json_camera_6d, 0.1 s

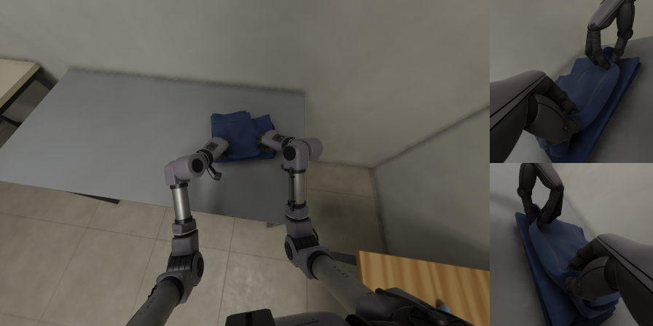R 81 -59 713, -19 24 95, -74 -68 2, 4, tips 15 52 121, 22 69 126, 5 73 124, -13 68 121, -32 67 110. L -77 -40 702, 18 18 97, -45 89 -8, 4, tips 16 -40 123, 21 -59 128, 5 -60 124, -12 -58 120, -29 -53 110. Base. Head -8 66. Camera 689, 0 -41 -91
{"right": {"position": [0.081, -0.059, 0.713], "rotation": [-0.650, 0.697, -0.303, -0.736, -0.677, 0.021], "gripper": 0.004, "thumb": [0.015, 0.052, 0.121], "index": [0.022, 0.069, 0.126], "middle": [0.005, 0.073, 0.124], "ring": [-0.013, 0.068, 0.121], "little": [-0.032, 0.067, 0.110]}, "left": {"position": [-0.077, -0.040, 0.702], "rotation": [0.877, 0.419, -0.236, -0.447, 0.891, -0.080], "gripper": 0.004, "thumb": [0.016, -0.040, 0.123], "index": [0.021, -0.059, 0.128], "middle": [0.005, -0.060, 0.124], "ring": [-0.012, -0.058, 0.120], "little": [-0.029, -0.053, 0.110]}, "base": [0.000, 0.000, 0.000], "head": [-0.139, 1.152]}

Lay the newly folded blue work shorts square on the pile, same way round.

{"right": {"position": [0.082, -0.058, 0.715], "rotation": [-0.650, 0.697, -0.302, -0.736, -0.676, 0.023], "gripper": 0.000, "thumb": [0.019, 0.072, 0.109], "index": [0.020, 0.048, 0.120], "middle": [0.005, 0.071, 0.124], "ring": [-0.013, 0.065, 0.120], "little": [-0.032, 0.067, 0.110]}, "left": {"position": [-0.078, -0.037, 0.704], "rotation": [0.875, 0.421, -0.238, -0.450, 0.889, -0.085], "gripper": 0.000, "thumb": [0.019, -0.068, 0.110], "index": [0.019, -0.034, 0.117], "middle": [0.005, -0.053, 0.121], "ring": [-0.012, -0.057, 0.120], "little": [-0.030, -0.052, 0.110]}, "base": [0.000, 0.000, 0.000], "head": [-0.140, 1.152]}
